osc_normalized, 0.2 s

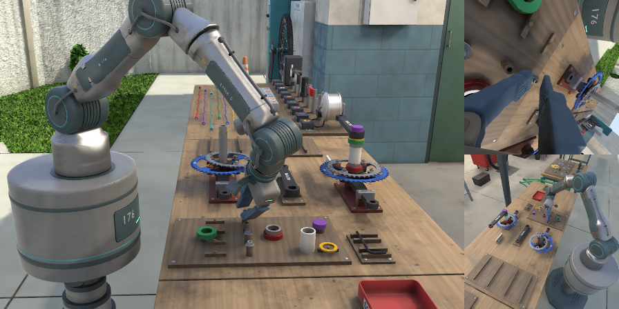R 516 -104 44, -37 48 -79, -49 63 61, 18. Base. Camera 756 -1114 513, -25 92 -32, 97 26 0

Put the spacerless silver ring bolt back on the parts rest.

[-0.004, 0.004, 0.022, 0.000, 0.000, 0.000, 0.37, 0.000, 0.000, 0.000]
